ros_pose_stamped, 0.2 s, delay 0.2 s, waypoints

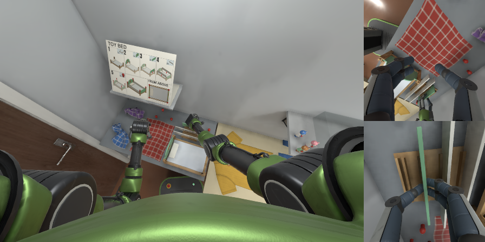R 583 -124 53, 0 0 -100, -93 37 0, 0, tips 0 -7 145, 12 10 147, -12 10 147. L 463 208 234, 0 0 -100, 97 22 0, 42, tips 0 30 145, 12 -29 147, -12 -29 147. Base. Camera 98 -3 1066, 47 -3 -88, -6 -100 0
right_pose: {position: {x: 0.5833, y: -0.1238, z: 0.0529}, orientation: {x: 0.562, y: -0.827, z: -0.001, w: 0.001}}
right_gripper: {position: 0.0000}
right_thumb: {thumb_x: 0.0000, thumb_y: -0.0074, thumb_z: 0.1446}
right_index: {index_x: 0.0115, index_y: 0.0096, index_z: 0.1466}
right_middle: {middle_x: -0.0115, middle_y: 0.0097, middle_z: 0.1465}
left_pose: {position: {x: 0.4634, y: 0.2079, z: 0.2337}, orientation: {x: -0.623, y: -0.782, z: 0.001, w: 0.000}}
left_gripper: {position: 0.0418}
left_thumb: {thumb_x: 0.0000, thumb_y: 0.0302, thumb_z: 0.1452}
left_index: {index_x: 0.0115, index_y: -0.0287, index_z: 0.1466}
left_middle: {middle_x: -0.0115, middle_y: -0.0287, middle_z: 0.1466}
base: {forward: 0.0000, left: 0.0000, turn_left: 0.000}

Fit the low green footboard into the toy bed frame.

right_pose: {position: {x: 0.5833, y: -0.1238, z: 0.0829}, orientation: {x: 0.562, y: -0.827, z: -0.001, w: 0.001}}
right_gripper: {position: 0.0006}
right_thumb: {thumb_x: 0.0000, thumb_y: 0.0122, thumb_z: 0.1334}
right_index: {index_x: 0.0115, index_y: -0.0073, index_z: 0.1387}
right_middle: {middle_x: -0.0115, middle_y: -0.0063, middle_z: 0.1397}
left_pose: {position: {x: 0.4625, y: 0.2077, z: 0.2334}, orientation: {x: -0.623, y: -0.782, z: 0.001, w: 0.001}}
left_gripper: {position: 0.0419}
left_index: {index_x: 0.0115, index_y: -0.0289, index_z: 0.1466}
left_middle: {middle_x: -0.0115, middle_y: -0.0289, middle_z: 0.1465}
